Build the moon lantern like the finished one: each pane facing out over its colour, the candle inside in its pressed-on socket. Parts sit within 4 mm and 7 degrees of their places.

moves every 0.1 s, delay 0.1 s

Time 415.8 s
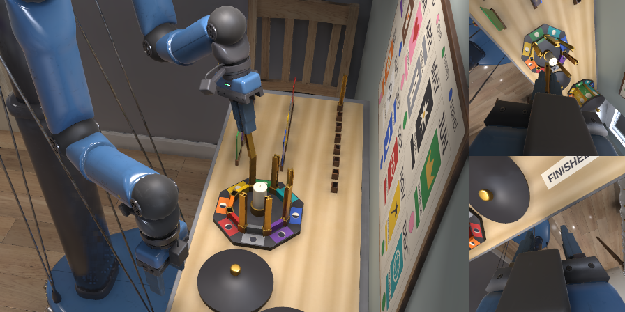C544 R474723397500600500449500414054e425685458 L512695470516596479567473431010e463680539

L486549491510485512500
L492549497510491509500
L496538501508495506500
L498524502506498504500
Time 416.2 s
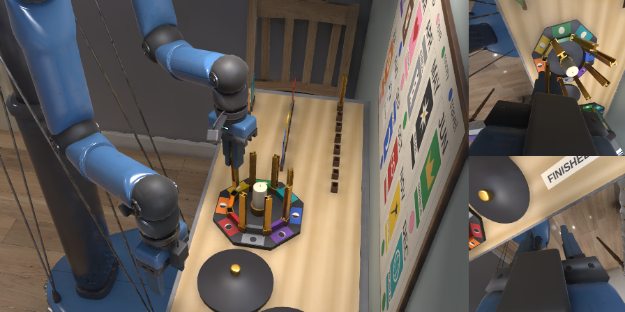C544 R474724397500600500449500414054e425685458 L506716466503600496583495445010e463679535

L499511501503500502500
hold
hold
hold
hold
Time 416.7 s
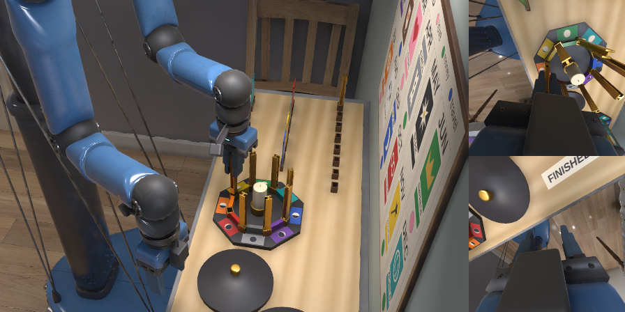C544 R474724397500600500449500414054e425685458 L506721467500600500583500445010e464678533

L500500501
L500502500501500501500
L501503500
L501504500500500500500
L500505500
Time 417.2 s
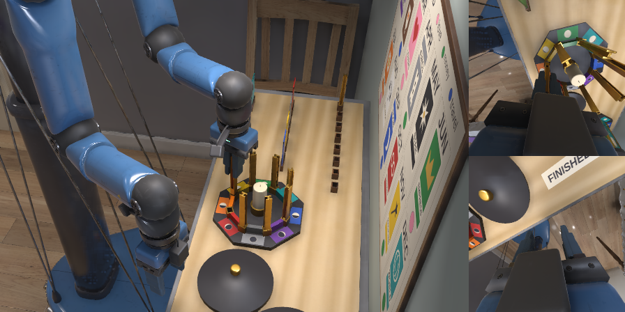C544 R474724397500600500449500414054e425685458 L506722467500600501583501445010e464678533

L499505501
L499505500
L500505500
L500506500
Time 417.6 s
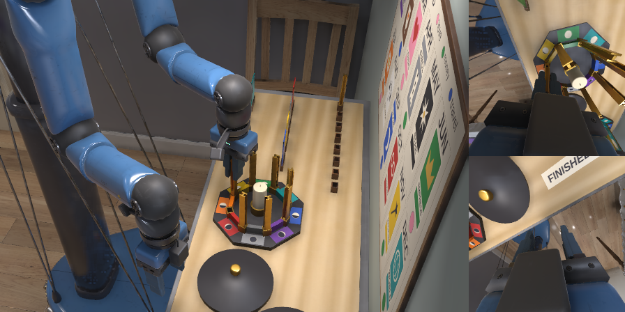C544 R474724397500600500449500414054e425685458 L506724467500600500583500445010e464678534

L500505500
L500505500
L500505500500500500518
hold
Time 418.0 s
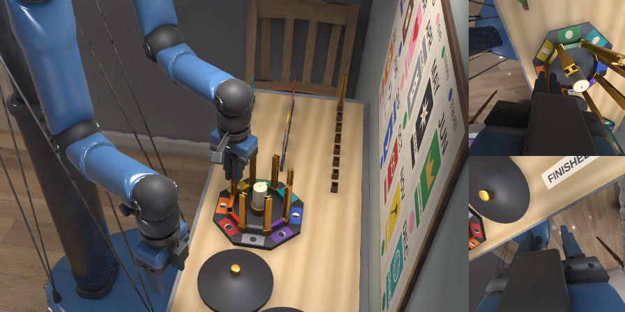C544 R474724397500600500449500414054e425685458 L506727467500600501583501445010e464678534

L500500500
hold
hold
hold
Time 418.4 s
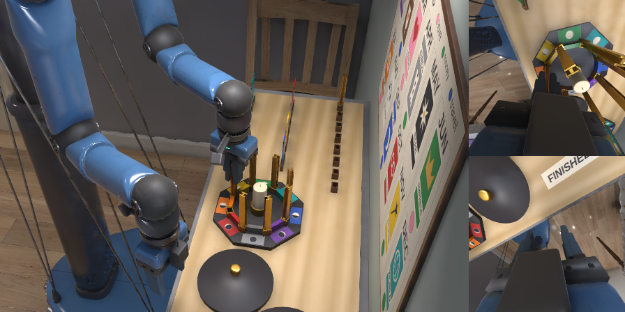C544 R474724397500600500449500414054e425685458 L506727467500600501583500445010e464679534

hold
hold
hold
hold
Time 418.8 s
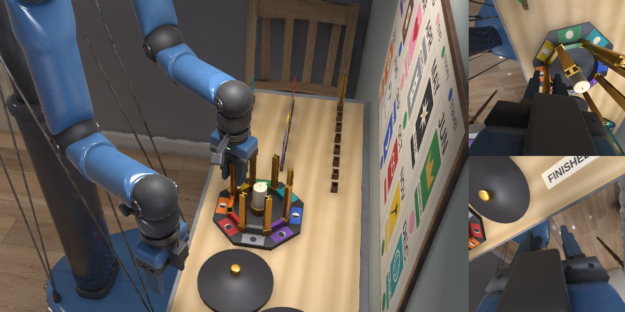C544 R474724397500600500449500414054e425685458 L506727467500600501583500445028e464679534

hold
hold
hold
hold
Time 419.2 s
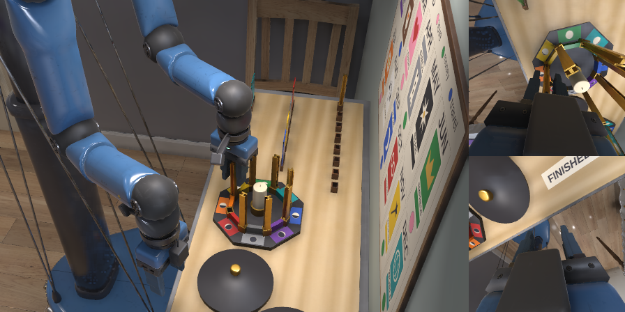C544 R474724397500600500449500414054e425685458 L506727467500600500583500445028e464679534

hold
hold
hold
hold
hold
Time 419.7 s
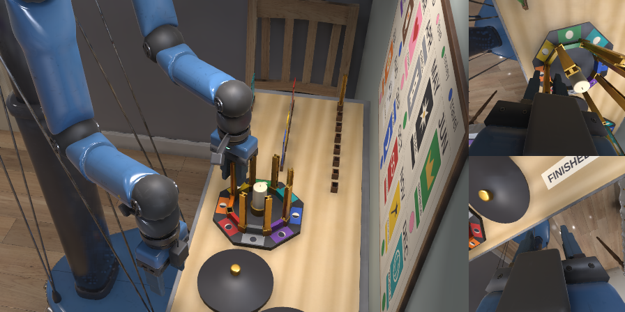C544 R474724397500600500449500414054e425685458 L506727467500600500583500445028e464679534

hold
hold
L500480500
L501460502499500499500
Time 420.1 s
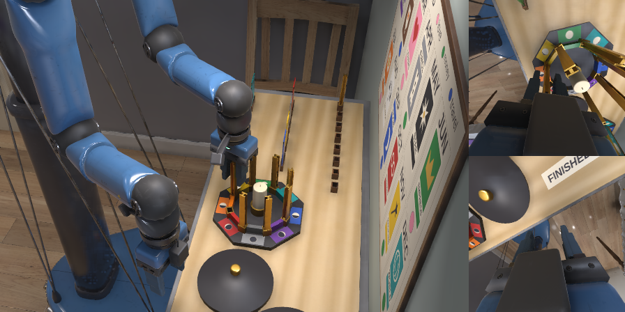C544 R474724397500600500449500414054e425685458 L506726467500600501583501445028e464679534

L506452509494500496500
L512457521490499493500
L520474537492497493500
L528492550496496496500
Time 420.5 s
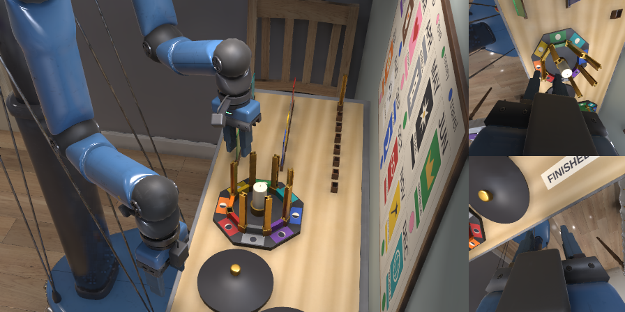C544 R474724397500600500449500414054e425685458 L510707473507599490584489446028e463680537

L534501553500495498500
L537503552501493498500
L538503550502492499500
L539502548503492500500
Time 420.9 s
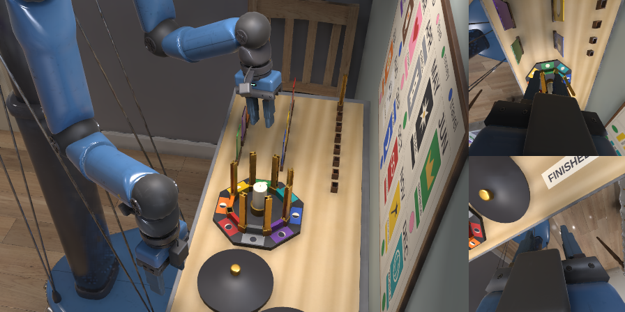C544 R474723397500600500449500414054e425685458 L525707496512599489588485454028e462682548

L541502547503492501500
L542502547503492501500
L543502547503492502500
L544502546503492503500
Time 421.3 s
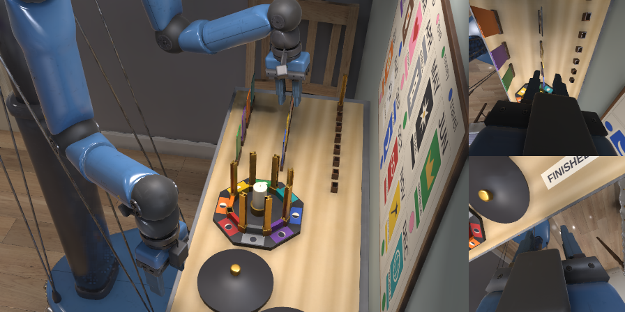C544 R474724397500600500449500414054e425685458 L543708516511599494593488465028e469681550

L544502545503492504500
L544502544503492505500
L544502544502493506500
L544501543502494505500
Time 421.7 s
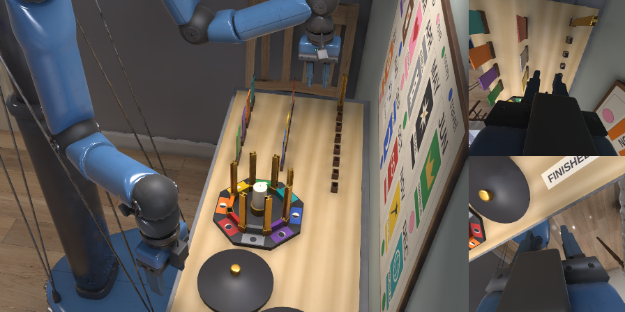C544 R474724397500600500449500414054e425685458 L562709535504600499597496476028e483676552

L543501542
L540503539501498500500
L528510528
L515515515
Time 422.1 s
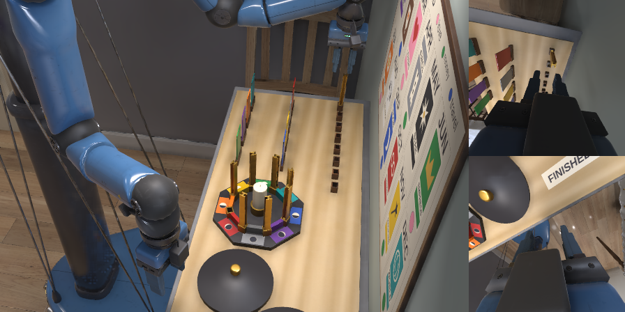C544 R474724397500600500449500414054e425685458 L580710552500600500598500481028e500667557

L506511506
hold
L500500499500500500500
hold
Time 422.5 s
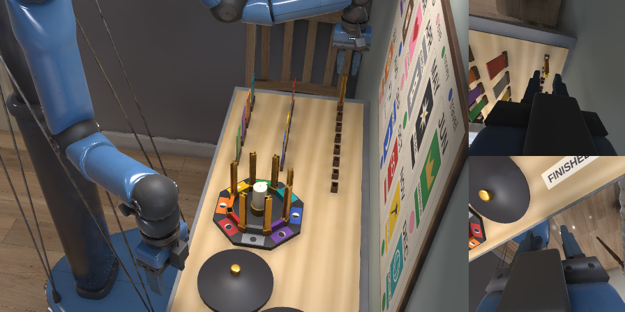C544 R474724397500600500449500414054e425685458 L582714555500600500598500481028e503665559

hold
L499515500
L499530501
L499533501500499500500
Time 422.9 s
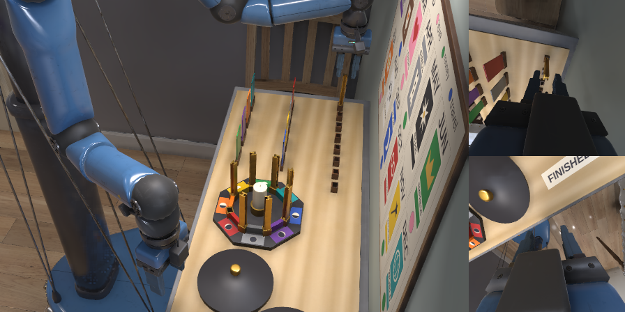C544 R474724397500600500449500414054e425685458 L582719555500600500598500481028e503665559

L500528500
L500519500500500500500
L500510500500500500472
hold
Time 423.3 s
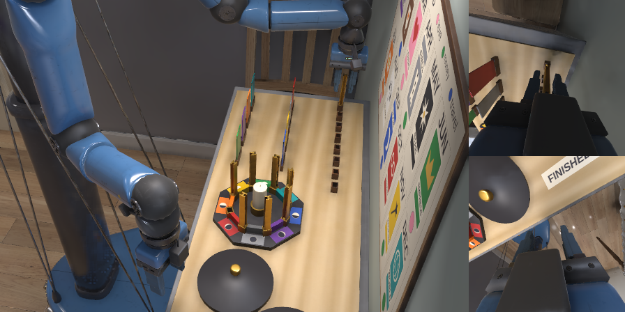C544 R474724397500600500449500414054e425685458 L582729555500600500598500481028e503665559

hold
hold
hold
L500500500
